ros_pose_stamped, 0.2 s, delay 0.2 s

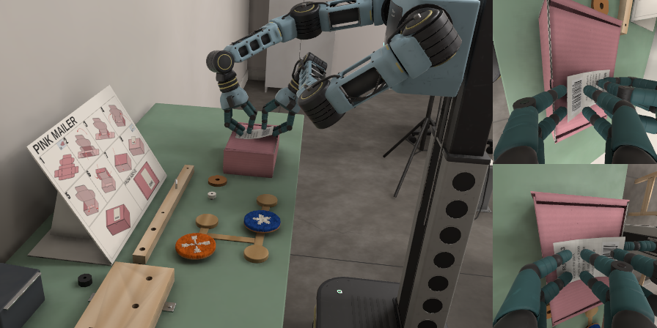R 499 -99 854, -36 0 -93, -93 0 36, 11, tips 19 -11 129, 19 15 131, -19 15 131, -19 -12 129. L 419 -100 866, 50 6 -87, 87 1 50, 22, tips 19 19 131, 19 -19 131, -19 -19 131, -19 19 131. Base. Camera 319 1332 1432, 11 -89 -44, -99 -13 3
right_pose: {position: {x: 0.4986, y: -0.0992, z: 0.8537}, orientation: {x: 0.694, y: -0.696, z: -0.131, w: 0.131}}
right_gripper: {position: 0.0106}
right_thumb: {thumb_x: 0.0185, thumb_y: -0.0114, thumb_z: 0.1292}
right_index: {index_x: 0.0186, index_y: 0.0154, index_z: 0.1310}
right_middle: {middle_x: -0.0186, middle_y: 0.0150, middle_z: 0.1310}
right_ring: {ring_x: -0.0186, ring_y: -0.0116, ring_z: 0.1290}
left_pose: {position: {x: 0.4187, y: -0.0998, z: 0.8664}, orientation: {x: 0.673, y: 0.693, z: 0.202, w: 0.162}}
left_gripper: {position: 0.0224}
left_thumb: {thumb_x: 0.0187, thumb_y: 0.0194, thumb_z: 0.1310}
left_index: {index_x: 0.0186, index_y: -0.0192, index_z: 0.1309}
left_middle: {middle_x: -0.0186, middle_y: -0.0192, middle_z: 0.1315}
left_ring: {ring_x: -0.0186, ring_y: 0.0194, ring_z: 0.1314}
base: {forward: 0.0000, left: 0.0000, turn_left: 0.000}

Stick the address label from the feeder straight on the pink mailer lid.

right_pose: {position: {x: 0.4958, y: -0.0995, z: 0.8461}, orientation: {x: 0.694, y: -0.695, z: -0.134, w: 0.134}}
right_gripper: {position: 0.0216}
right_thumb: {thumb_x: 0.0185, thumb_y: -0.0235, thumb_z: 0.1335}
right_index: {index_x: 0.0186, index_y: 0.0160, index_z: 0.1304}
right_middle: {middle_x: -0.0186, middle_y: 0.0153, middle_z: 0.1311}
right_ring: {ring_x: -0.0186, ring_y: -0.0231, ring_z: 0.1334}
left_pose: {position: {x: 0.4087, y: -0.1002, z: 0.8661}, orientation: {x: 0.688, y: 0.701, z: 0.151, w: 0.111}}
left_gripper: {position: 0.0225}
left_thumb: {thumb_x: 0.0187, thumb_y: 0.0192, thumb_z: 0.1310}
left_middle: {middle_x: -0.0186, middle_y: -0.0197, middle_z: 0.1313}
left_ring: {ring_x: -0.0186, ring_y: 0.0198, ring_z: 0.1315}
base: {forward: -0.0002, left: -0.0002, turn_left: 0.000}
